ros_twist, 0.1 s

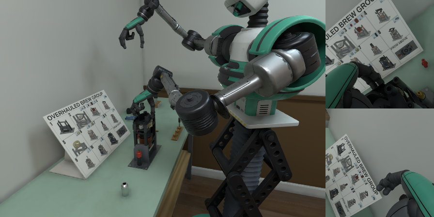R 455 -314 507, -1 0 -100, 99 17 -1, 70, tips 15 4 124, 24 89 125, 7 89 125, -10 40 66, -22 39 59. L 412 -132 208, -5 -3 -100, -92 38 3, 53, tips 14 -13 124, 24 -81 126, 6 -81 125, -10 -43 56, -22 -42 51. Base. Camera 397 722 551, -8 -94 -35, -100 9 -2

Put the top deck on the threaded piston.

right_twist: {linear: {x: 0.000, y: 0.000, z: 0.000}, angular: {x: 0.00, y: 0.00, z: 0.00}}
right_gripper: {position: 0.070}
right_thumb: {thumb_x: 0.000, thumb_y: 0.000, thumb_z: 0.000}
right_index: {index_x: 0.000, index_y: 0.000, index_z: 0.000}
right_middle: {middle_x: 0.000, middle_y: 0.000, middle_z: 0.000}
right_ring: {ring_x: 0.000, ring_y: 0.000, ring_z: 0.000}
right_little: {little_x: 0.000, little_y: 0.000, little_z: 0.000}
left_twist: {linear: {x: 0.001, y: 0.000, z: 0.069}, angular: {x: 0.00, y: 0.00, z: 0.00}}
left_gripper: {position: 0.038}
left_thumb: {thumb_x: 0.000, thumb_y: 0.000, thumb_z: 0.000}
left_index: {index_x: 0.000, index_y: 0.000, index_z: 0.000}
left_middle: {middle_x: 0.000, middle_y: 0.000, middle_z: 0.000}
left_ring: {ring_x: 0.000, ring_y: 0.000, ring_z: 0.000}
left_little: {little_x: 0.000, little_y: 0.000, little_z: 0.000}
cmd_vel: {linear: {x: 0.000, y: 0.000}, angular: {z: 0.00}}
